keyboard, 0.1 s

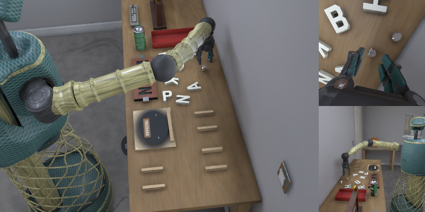R 197 1372 1487, 0 100 0, 98 0 21, 50. Camera 1470, -3 77 64, 100 4 0

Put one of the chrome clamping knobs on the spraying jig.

> f5
